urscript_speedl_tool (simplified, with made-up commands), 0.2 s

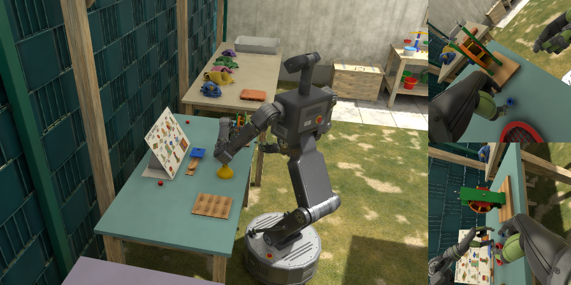R 304 1194 1979, -96 -26 -12, -23 48 85, 20, tips 15 22 124, 15 71 125, 6 44 75, -10 40 66, -22 39 60. L 145 1216 2008, 0 100 0, -40 0 -92, 20, tips 15 -22 124, 15 -72 125, 6 -43 75, -10 -40 66, -22 -39 60. Base. Camera 1282, 1 52 86, 100 -2 0

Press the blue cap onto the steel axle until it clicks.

right: speedl(in_tool([0.000, 0.000, 0.000, 0.00, 0.00, 0.00]), a=5)
right: rq_move(202)
right: set_thumb([0.000, 0.000, 0.000])
right: set_index([0.000, 0.000, 0.000])
right: set_middle([0.000, 0.000, 0.000])
right: set_ring([0.000, 0.000, 0.000])
right: set_little([0.000, 0.000, 0.000])
left: speedl(in_tool([-0.001, 0.000, 0.060, 0.00, 0.00, 0.00]), a=5)
left: rq_move(201)
left: set_thumb([0.000, 0.000, 0.000])
left: set_index([0.000, 0.000, 0.000])
left: set_middle([0.000, 0.000, 0.000])
left: set_ring([0.000, 0.000, 0.000])
left: set_little([0.000, 0.000, 0.000])
set_base([0.000, 0.000, 0.00])
